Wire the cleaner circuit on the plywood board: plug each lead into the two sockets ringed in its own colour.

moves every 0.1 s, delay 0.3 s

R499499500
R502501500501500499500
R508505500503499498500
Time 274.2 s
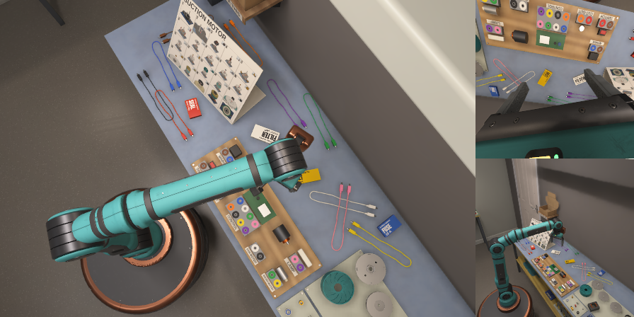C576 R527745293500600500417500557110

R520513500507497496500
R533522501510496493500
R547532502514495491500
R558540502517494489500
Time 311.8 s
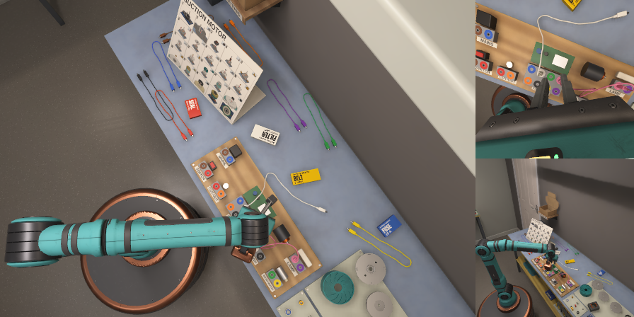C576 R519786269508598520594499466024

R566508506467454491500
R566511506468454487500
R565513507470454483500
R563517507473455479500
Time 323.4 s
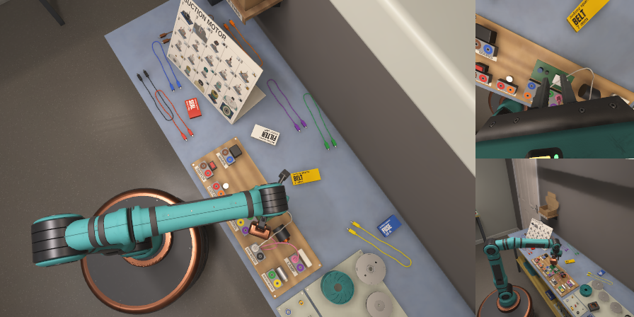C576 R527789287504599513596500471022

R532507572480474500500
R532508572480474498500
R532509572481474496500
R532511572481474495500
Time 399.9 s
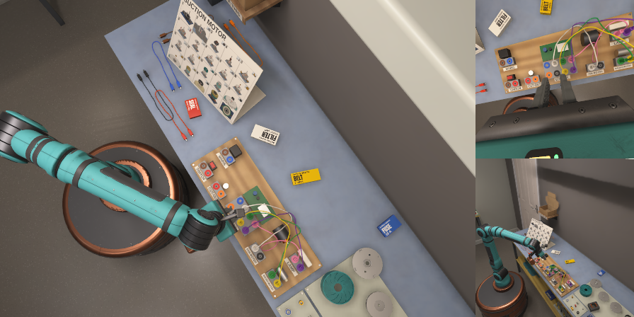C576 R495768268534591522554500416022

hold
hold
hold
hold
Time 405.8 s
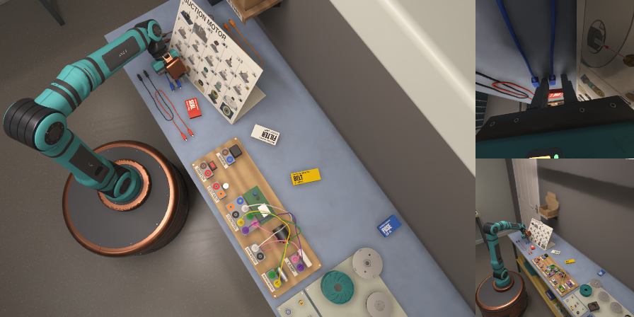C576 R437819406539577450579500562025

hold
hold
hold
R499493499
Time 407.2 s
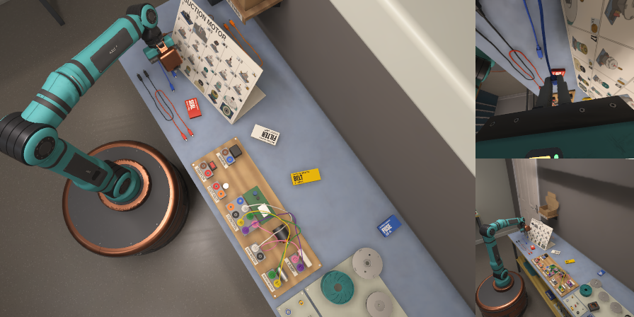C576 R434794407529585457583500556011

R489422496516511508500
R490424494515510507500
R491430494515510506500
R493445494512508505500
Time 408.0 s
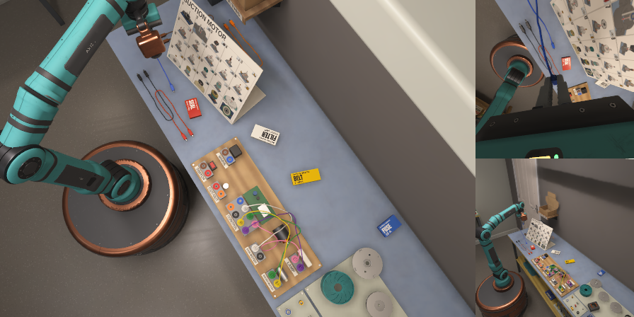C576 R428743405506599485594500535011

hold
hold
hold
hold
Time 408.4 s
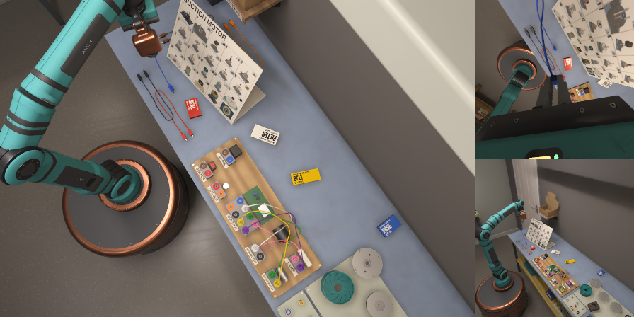C576 R427738404504599489594500533011

hold
R498490498502501500500
R497479496505503501500
R495459492509506502500
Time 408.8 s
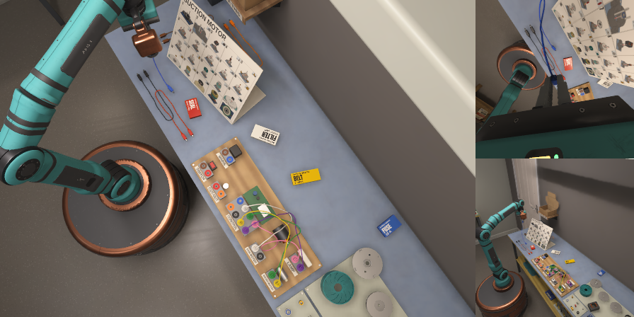C576 R427738404504599489594500533011

R494444487513508504500
R494431482517510504500
R494424478519512504500
R495422472520513504500
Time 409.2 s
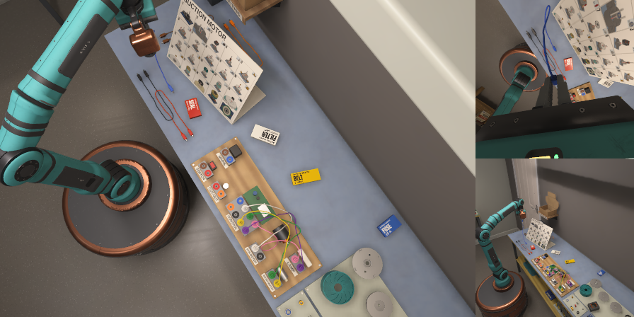C576 R426733404502600493595500530011

R497423468520513503500
R500427463520513503500
R503430459520513502500
R507436456519513501500
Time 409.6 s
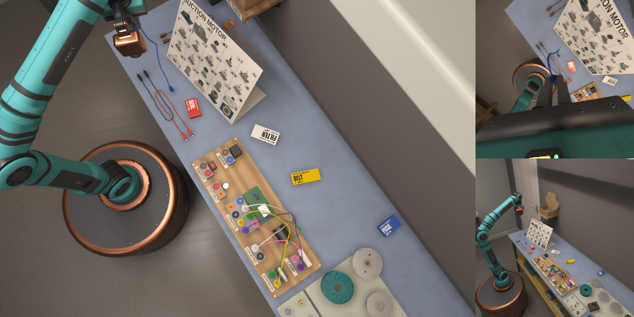C576 R425709397498599514598499517011

R510443454518513500500
R514453454516512499500
R518461455515512498500
R521468456513511498500
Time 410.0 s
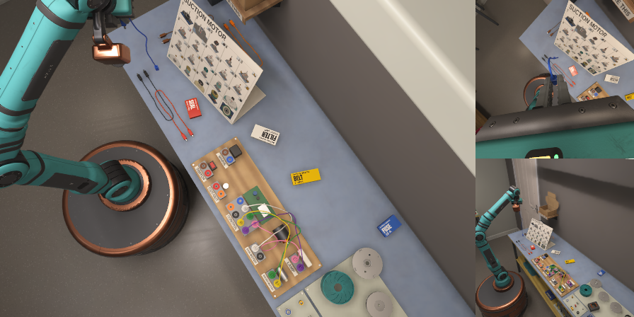C576 R426685384499593537600500502011

R525475456512510498500
R528481455511510498500
R534487454511510498500
R539492452511511497500
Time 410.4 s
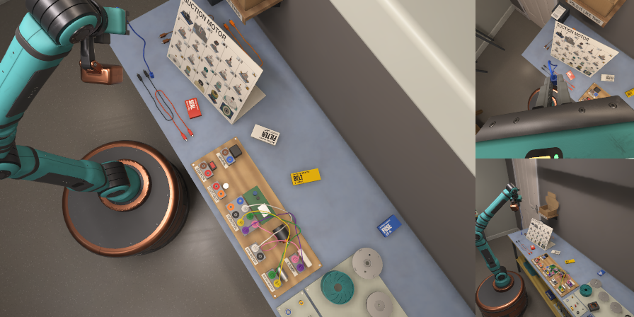C576 R431671369506585553599500489011

R547499451511511497500
R554505449510511497500
R561511449509511497500
R566516450508511497500
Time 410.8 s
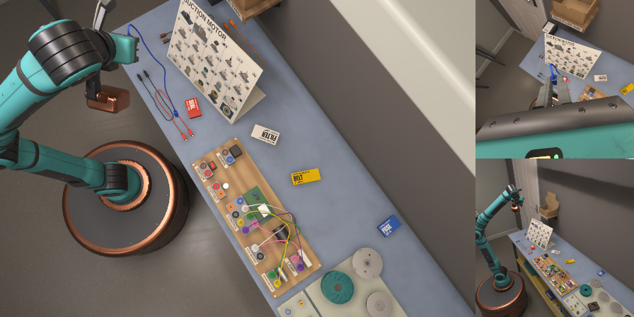C576 R442665354514577562597500477011

R569520454507511497500
R572524458507511497500
R574525463506510497500
R575526467505510497500
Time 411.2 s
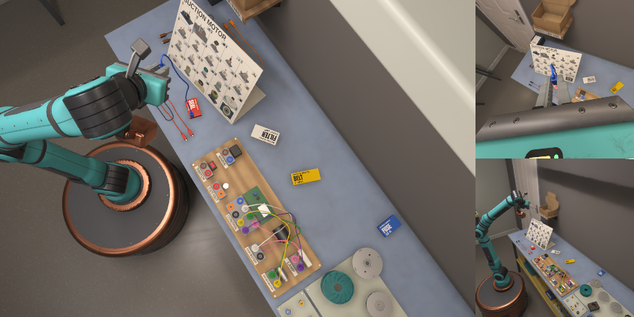C576 R461668338525569568594500466011

R576526473504510497500
R578526479504510497500
R578526486503509498500
R580526492503509498500
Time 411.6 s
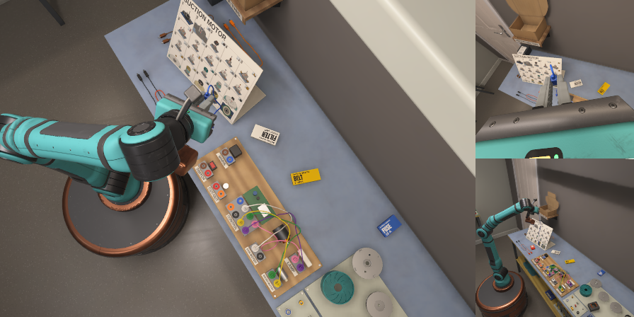C576 R486676325535563570589500455011

R579528500502509498500
R578530507502510498500
R574535514501510499500
R569540522501510499500
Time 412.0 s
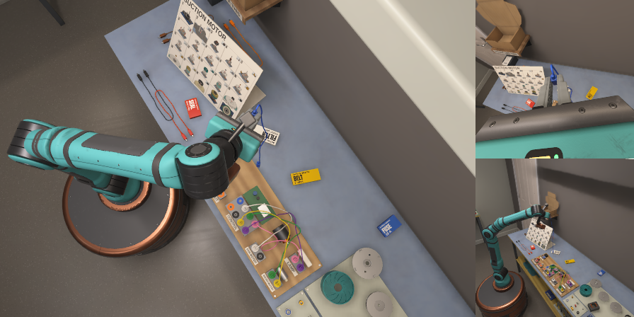C576 R513685319543559568584501446011

R562547528500509499500
R553554533500509500500
R541561534499509500500
R529567531499509500500
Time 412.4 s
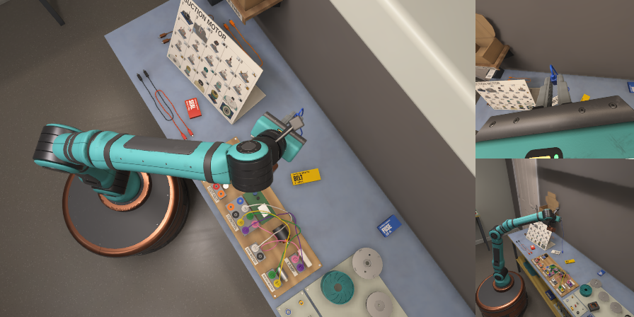C576 R539696323551557564578501437011

R513569523499508501500
R498569511498507501500
R488559502498506501500
R484544495499504501500
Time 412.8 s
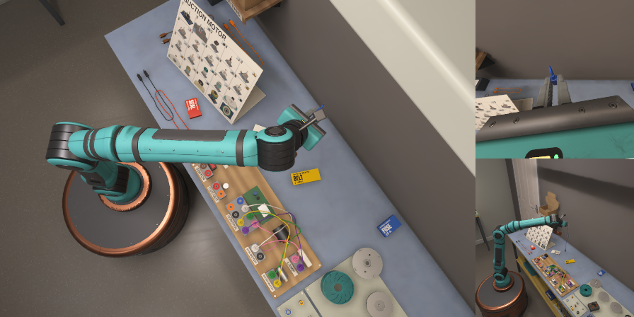C576 R555716334558557558571500430011

R487526494499503501500
R492513496
R496504498
hold
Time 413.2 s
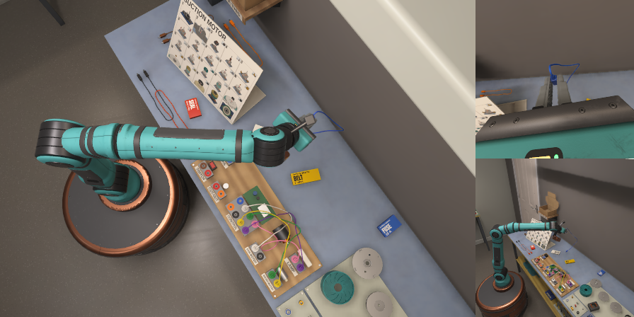C576 R554737336561558553566500425011

hold
hold
hold
R498498500
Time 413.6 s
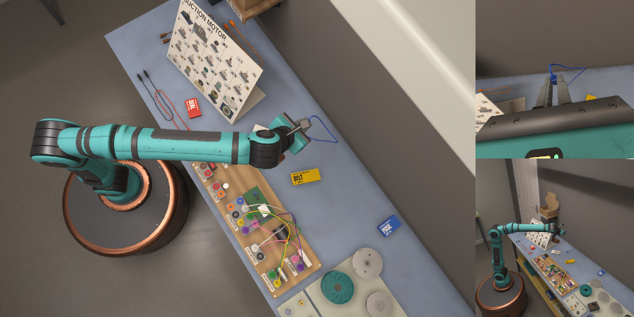C576 R552740335561559552565500424011

R497498501
hold
hold
hold
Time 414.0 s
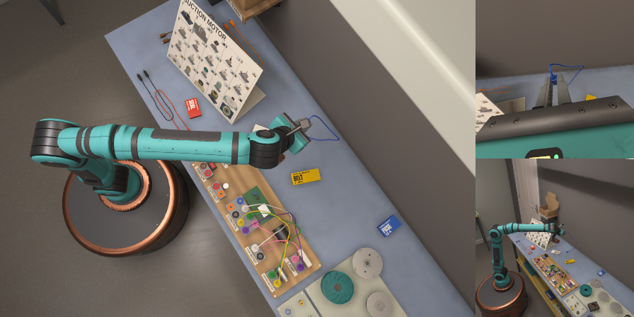C576 R552740335561559552565500424011

R499498499
hold
hold
R494505496500501500500
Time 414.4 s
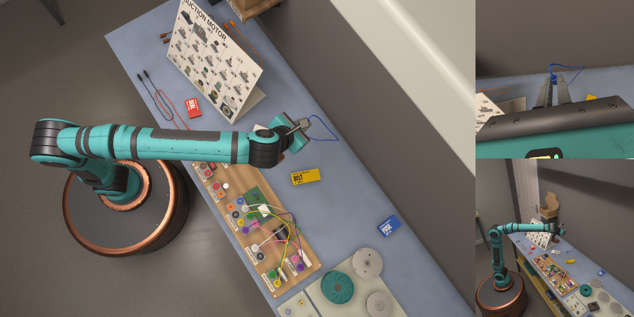C576 R552740335561559552565500424011

R487513491
R476525481500503500500
R466535470499503501500
R457542461499504501500
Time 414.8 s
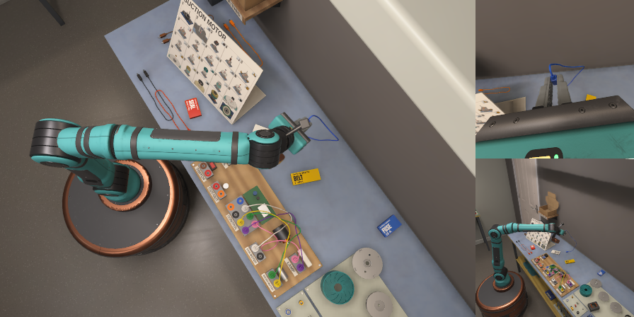C576 R552740335561559552565500424011

R451544454499504502500
R448544451499504502500
R448544449499504502500
R448544448499504501500
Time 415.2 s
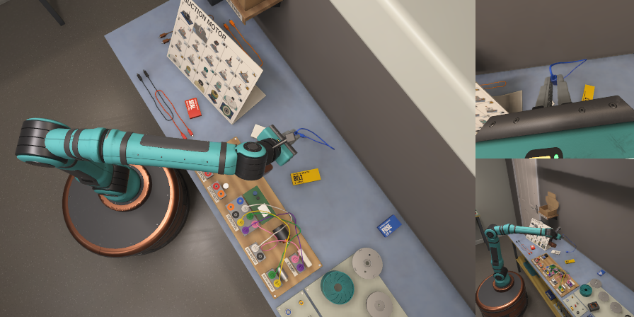C576 R543751326563560550562500422011

R449545448498504501500
R449547448
R451549450499503502500
R455552454499503502500
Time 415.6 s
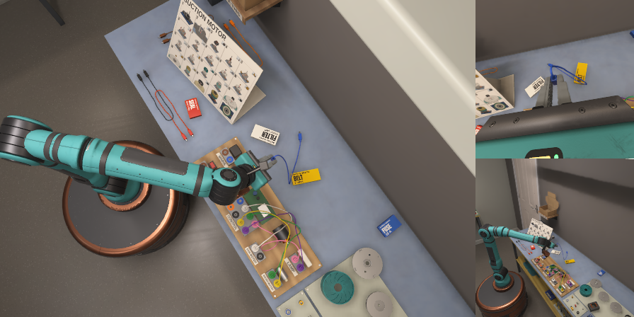C576 R526766309564561547558500419011

R461554458
R469553468499502501500
R478549477
R487538487
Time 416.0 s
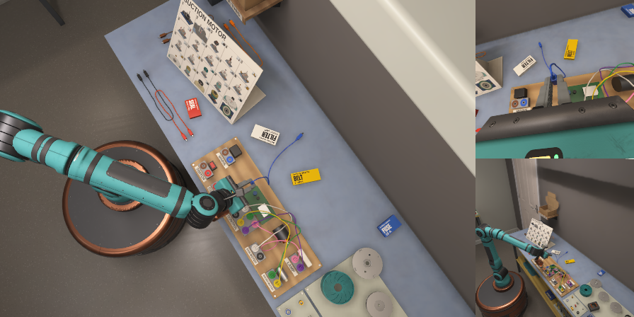C576 R510783292565562544555500417011

R493527493
R496515497
hold
R499501500
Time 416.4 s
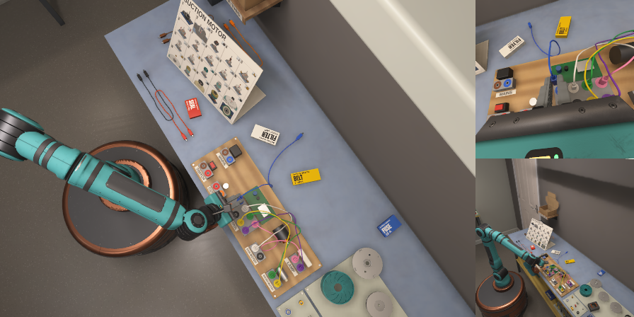C576 R501800283566562542554500416011

hold
hold
hold
R499502500
R499506500
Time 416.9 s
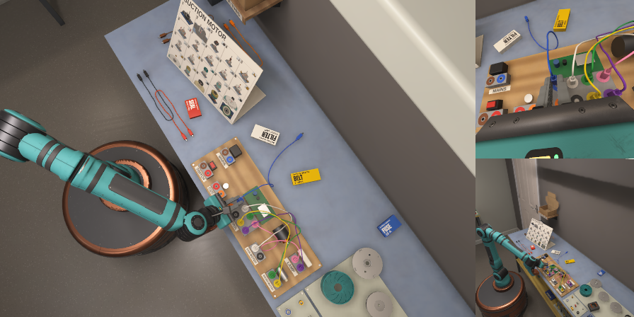C576 R501804283565563542554500416011

R499508500
R499508500
R499507500
R499506500
R500506500
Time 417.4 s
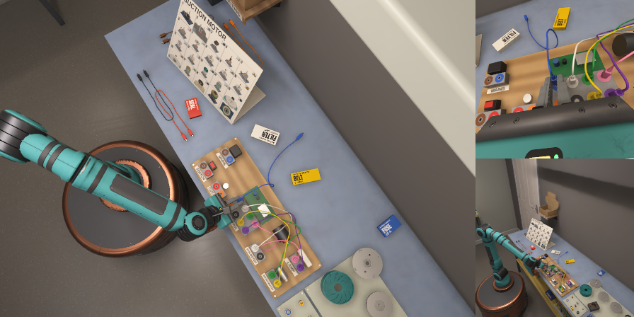C576 R501806283566563542554500416011

R500507500
R500510500
R500511501
R500511501
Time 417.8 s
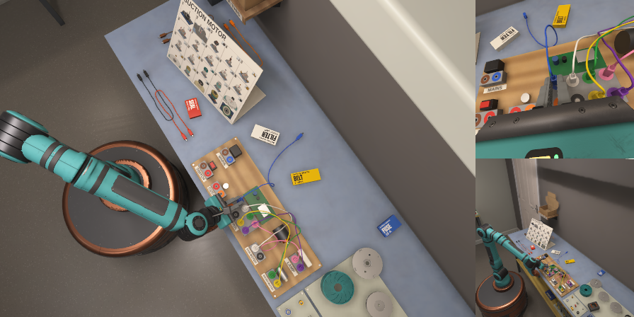C576 R501808283566562542554500416011

R500511501
hold
hold
R499503500500500501500
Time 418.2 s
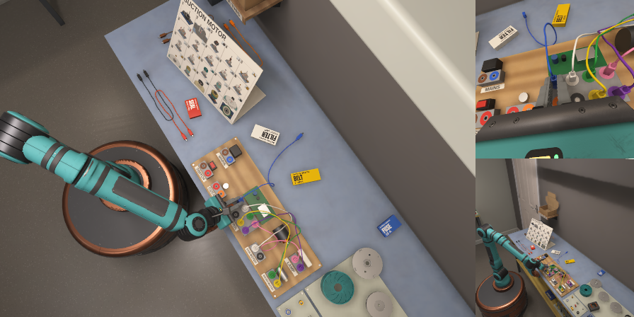C576 R501810283566562542554500416011

R498498500500500500500
R498497500
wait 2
R498497500500500500513
hold
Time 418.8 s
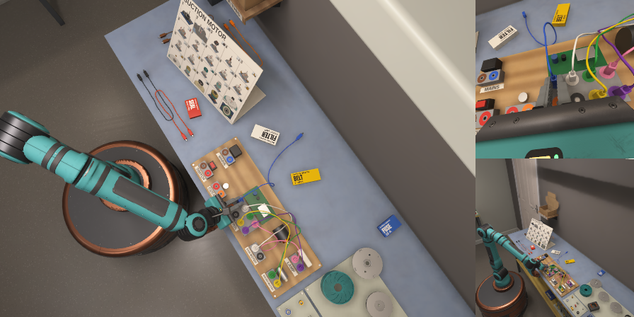C576 R501810283566562542554500416011

hold
hold
R497496498
R492490495
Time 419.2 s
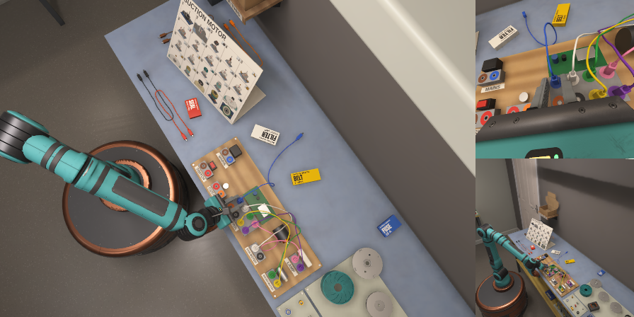C576 R500809283566562542554500416024

R485480492500497501500
R479467490498493503500
R482460493495485506500
R490458500492476510500
R503462510488467512500
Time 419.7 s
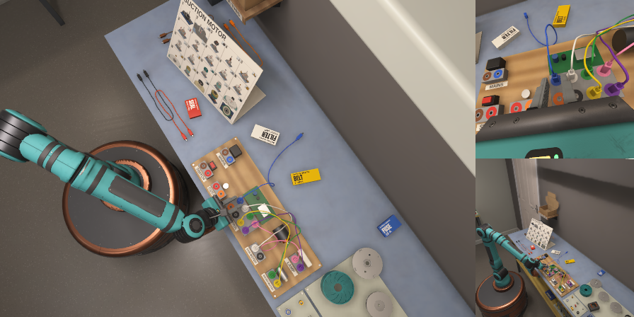C576 R498806281565562543555500417024

R514468519484459514500
R523475526479453513500
R529482530476450511500
R533489533475449508500
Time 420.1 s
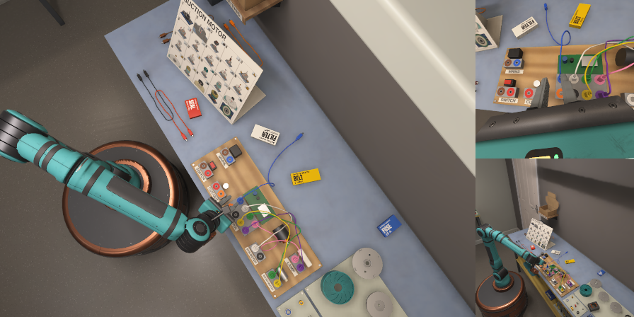C576 R495793281545573551576499435024

R535494535475450504500
R537499536474450500500
R538502537474450496500
R539504537475450492500
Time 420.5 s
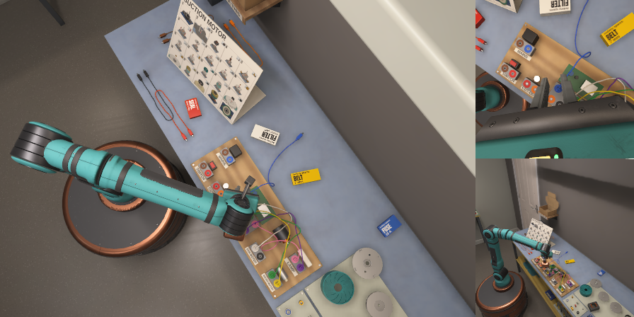C576 R505787291506590542599499487024

R539505538477450488500
R540506538479450484500
R540507539481449481500
R540507540484450478500
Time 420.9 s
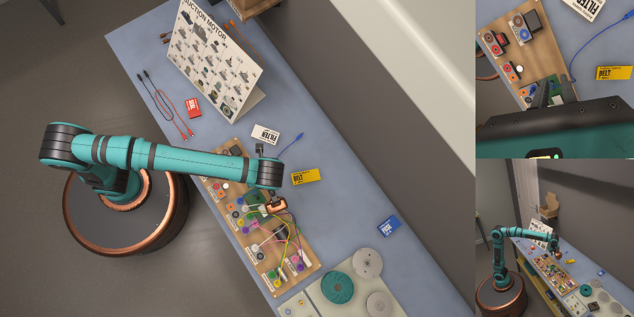C576 R518788304494599512589500545024

R540507541487450476500
R539507540491451474500
R538507540495451473500
R536507538499454473500
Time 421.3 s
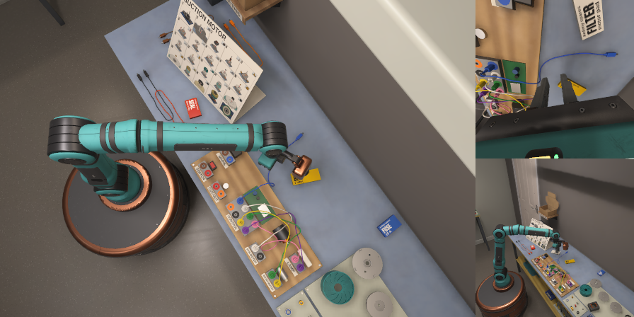C576 R532791317515599492548500588024

R533507535502457475500
R529506532505462477500
R526506528507466480500
R523507525508469482500
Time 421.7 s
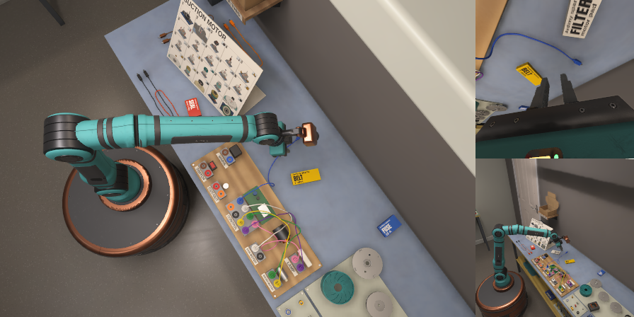C576 R545794331545589503493500600024

R522508523509471484500
R520510521510473485500
R518513518510476488500
R514516513509481490500
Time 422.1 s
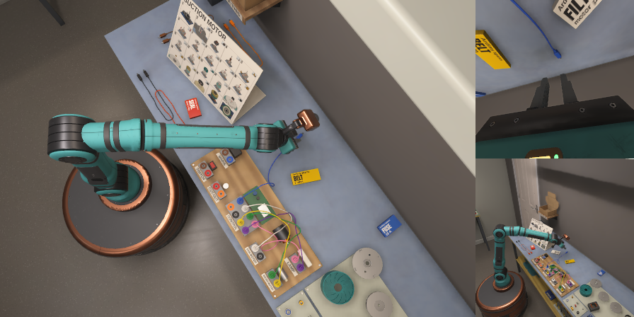C576 R554797342557577529454501589024

R509516509507488494500
R504514504504493496500
R501508501
hold
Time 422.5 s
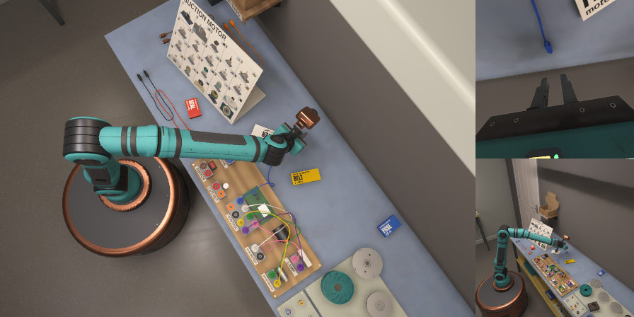C576 R560802348555565552431500573024

hold
hold
R498508499
R497518498500501500500
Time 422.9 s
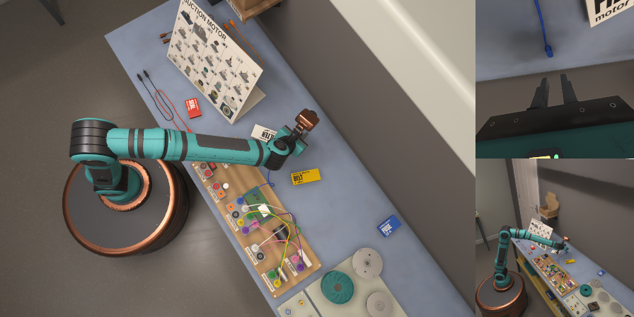C576 R561805349555563555429500570024

R497527498
R497529497
R497526498500501500500
R498521499
R498513500
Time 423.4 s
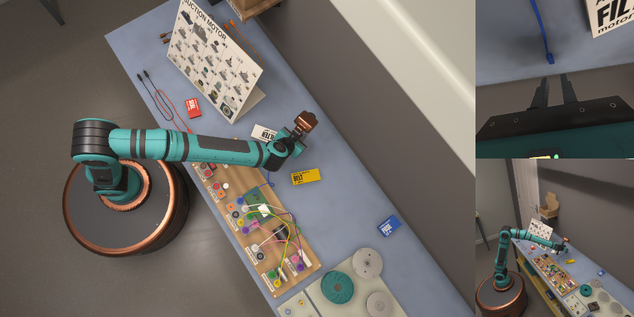C576 R561810348555563555429500570024

R499507500
hold
hold
R499499500500500500476
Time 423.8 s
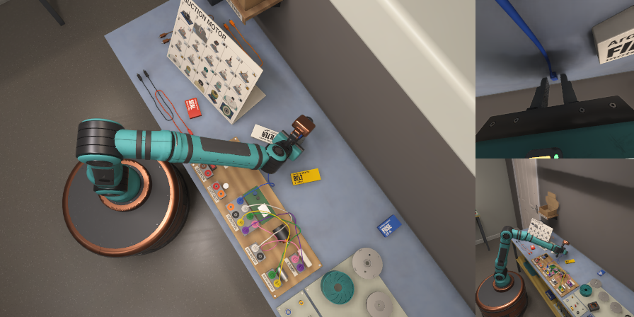C576 R561818348555563554430500571024

hold
hold
hold
hold
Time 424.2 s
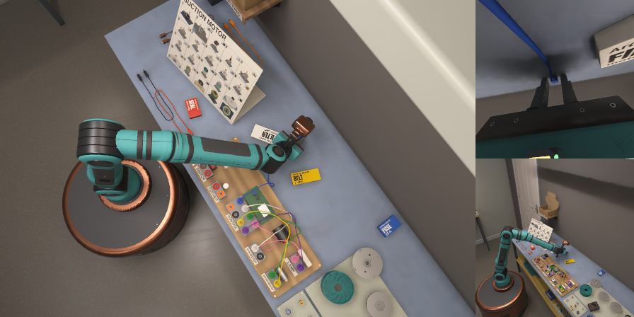C576 R561819348555563554430500571020

hold
R498492500
R498483500500499501500
R495468499498496502500
R491457498495492505500
R484448497489484508500
R477444495484477512500
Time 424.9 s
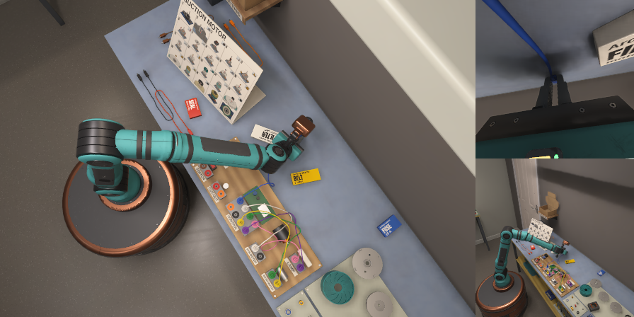C576 R561818348555563555430500571011

R470446492479470514500
R466450489475467514500
R462456488472463512500
R460461487471461509500
